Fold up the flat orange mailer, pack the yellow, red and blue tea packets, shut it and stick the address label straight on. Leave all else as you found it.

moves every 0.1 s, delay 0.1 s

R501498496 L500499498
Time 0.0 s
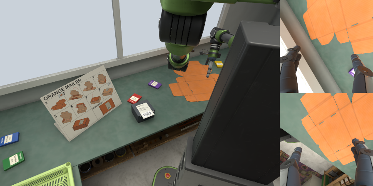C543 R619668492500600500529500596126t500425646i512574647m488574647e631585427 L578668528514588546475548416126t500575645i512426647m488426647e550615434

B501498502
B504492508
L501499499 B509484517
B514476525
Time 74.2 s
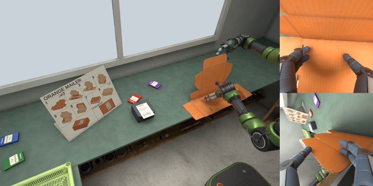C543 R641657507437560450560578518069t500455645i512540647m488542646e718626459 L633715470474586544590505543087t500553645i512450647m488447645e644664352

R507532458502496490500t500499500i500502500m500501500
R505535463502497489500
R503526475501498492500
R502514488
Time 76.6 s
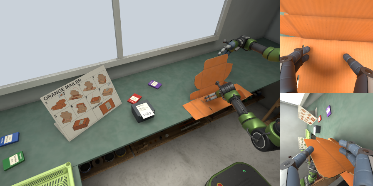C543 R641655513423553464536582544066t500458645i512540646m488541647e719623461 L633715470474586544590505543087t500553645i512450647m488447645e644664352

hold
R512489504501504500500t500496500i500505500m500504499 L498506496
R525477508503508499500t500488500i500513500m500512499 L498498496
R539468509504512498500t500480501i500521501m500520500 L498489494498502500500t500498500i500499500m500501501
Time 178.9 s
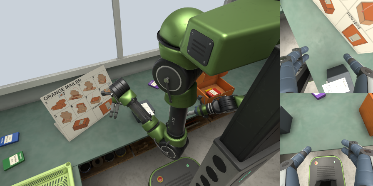C543 R578699421471577557591503542079t500451645i512547647m488548646e697636403 L461680408476597499499501600092t500555645i512446646m488446647e539664345

B503566501
B503563500
B503560500
B503556501
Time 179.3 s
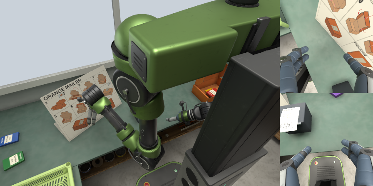C543 R551699410471577557591503542079t500451645i512547647m488548646e670636392 L434680397476597499499501600092t500555645i512446646m488446647e512664334

B503551501
B503545500
B502539500
B501534500
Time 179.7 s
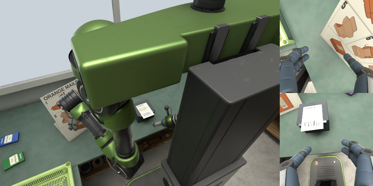C543 R530699402471577557591503542079t500451645i512547647m488548646e649636384 L414680389476597499499501600092t500555645i512446646m488446647e490664326

B501528500
B501521500
B501513501
R502500500 B500507500
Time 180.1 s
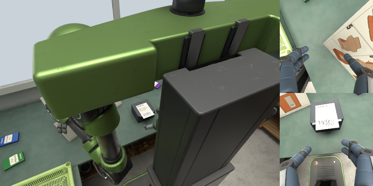C543 R520698397471577557590503542079t500451645i512547647m488548646e637636379 L403680384476597499499501600092t500555645i512446646m488446647e479664321

hold
hold
hold
hold
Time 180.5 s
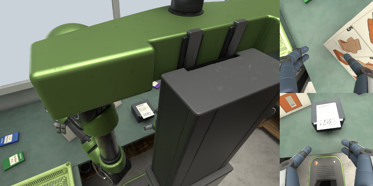C543 R520699397470577557590503542079t500451645i512547647m488548646e636636379 L403679384476597499499501600092t500555645i512446646m488446647e477664320

hold
L482501481500499500500
L464501464500498500500
L446502455500496500500
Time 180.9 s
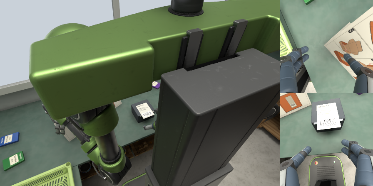C543 R520699397470577557590503542079t500451645i512547647m488548646e636636379 L399680380476597498498501600092t500555645i512446646m488446647e477664322

L436503459500495500500
L428505469500494501500
L423506479500493501500
L421508488500492501500
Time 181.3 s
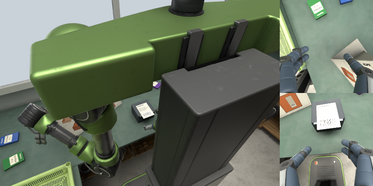C543 R520699397470577557590503542079t500451645i512547647m488548646e636636379 L380681369476597498493501600092t500555645i512446646m488446647e469665327

L421508496500492501500
L421509503499491501500
L421510509499491501500
L422511514500490502500
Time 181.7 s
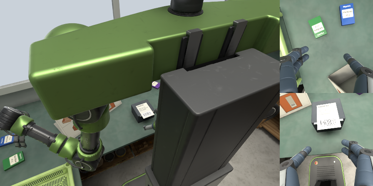C543 R520699397470577557590503542079t500451645i512547647m488548646e636636379 L354684368477597495483501599092t500555645i512446646m488446647e450662332

L423512518500490502500
L424513522500489502500
L426516525500489502500
L430522528501488502500
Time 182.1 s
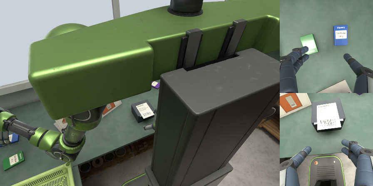C543 R520699397470577557590503542079t500451645i512547647m488548646e636636379 L328689373477597492472501596092t500555645i512446646m488446647e429655337

L439526529501489502500
L459520523501492502500
L479511514
hold
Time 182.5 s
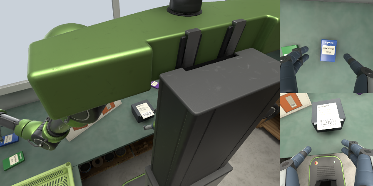C543 R519699397470577557590503542079t500451645i512547647m488548646e636636379 L309696381477597490461501592092t500555645i512446646m488446647e412644344

hold
hold
hold
L502517502t500498500i500502500m500501500
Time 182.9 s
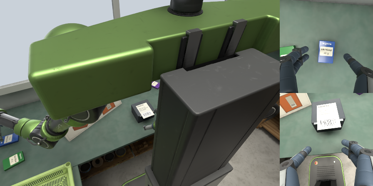C543 R520699397470577557590503542079t500451645i512547647m488548646e636636379 L308697382476597490460500592092t500555645i512446646m488446647e411642345

L504533503t500494500i500505500m500504500
L505541503t500498500i500502500m500501500
L504537502t500493500i500506500m500505500
L502531501t500501500i500500501m500501500
